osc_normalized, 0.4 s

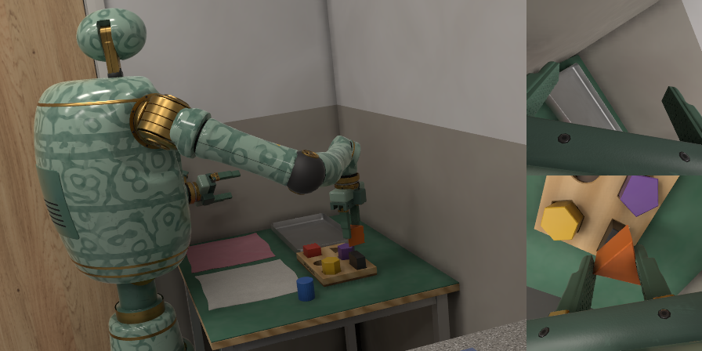R 502 -277 117, 0 0 -100, 94 35 0, 41. L 450 221 188, 99 -14 -5, -6 -70 71, 110. Base. Camera -538 -1502 656, 53 82 -22, 82 -56 -12

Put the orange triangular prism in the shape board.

[0.177, 0.508, -0.014, -0.001, 0.000, 0.367, 0.44, 0.000, 0.000, 0.000, 0.000, 0.000, 0.000, -1.00, 0.000, 0.000, 0.000]
